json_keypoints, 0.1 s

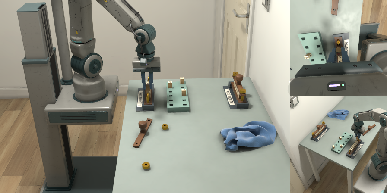R 338 -166 879, 0 1 -100, -100 0 0, 17. Camera 406 -1619 1594, -5 88 -47, 100 3 -4
{"arm": {"points": [337.0, -167.1, 999.5, 356.0, -166.2, 879.6, 319.0, -166.3, 879.4]}}

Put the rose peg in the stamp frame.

{"arm": {"points": [337.1, -165.7, 982.8, 347.7, -165.1, 862.9, 327.7, -165.2, 862.7]}}
